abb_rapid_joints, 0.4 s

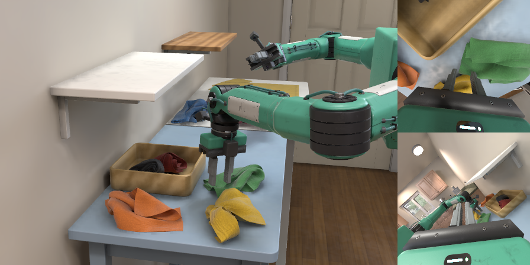R joints 83 67 -86 126 22 19 97, 509 -105 1095, 25 96 13, 84 -15 -52, 8. L joints 88 59 -94 112 84 -84 4, 547 306 846, 6 2 -100, -76 -65 -5, 34. Torso joints 535. Base. Camera 376 1408 1328, 19 -93 -31, -98 -21 1
T_ROB_R: MoveAbsJ [83.1,67.0,-86.4,125.7,22.0,18.7,96.7], vmax, fine, tool0;
T_ROB_R: g_MoveTo 8.0;
T_ROB_L: MoveAbsJ [88.4,59.1,-94.2,111.6,83.9,-83.9,3.7], vmax, fine, tool0;
T_ROB_L: g_MoveTo 34.1;
Set_torso [535.5];
Set_base [0.0,0.0,0.0];

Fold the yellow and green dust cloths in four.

T_ROB_R: MoveAbsJ [83.0,67.0,-86.4,125.6,22.0,18.7,96.6], vmax, fine, tool0;
T_ROB_R: g_MoveTo 9.0;
T_ROB_L: MoveAbsJ [87.8,59.4,-94.1,110.0,85.4,-84.2,19.3], vmax, fine, tool0;
